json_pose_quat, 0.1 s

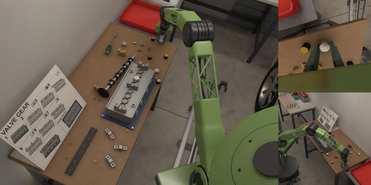R 1054 -105 19, 0 0 -100, -62 -78 0, 30. Base. Camera -128 548 1205, 53 -25 -81, -29 -95 11
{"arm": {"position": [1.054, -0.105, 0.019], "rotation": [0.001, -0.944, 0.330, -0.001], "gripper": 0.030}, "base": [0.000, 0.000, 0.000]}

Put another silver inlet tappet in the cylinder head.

{"arm": {"position": [1.052, -0.103, 0.032], "gripper": 0.019}}
